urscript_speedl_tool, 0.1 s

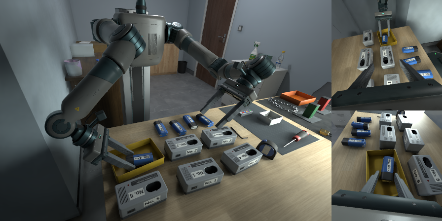R -104 457 386, 66 73 17, 24 0 -97, 55. L 197 322 496, -63 73 -24, -36 0 93, 94. Camera 1258, 3 52 86, 100 -6 0

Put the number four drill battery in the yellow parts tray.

speedl(in_tool([0.042, 0.000, -0.042, 0.00, 0.00, 0.00]), a=5) # right
rq_move(145) # right
speedl(in_tool([0.000, 0.000, 0.000, 0.00, 0.00, 0.00]), a=5) # left
rq_move(68) # left
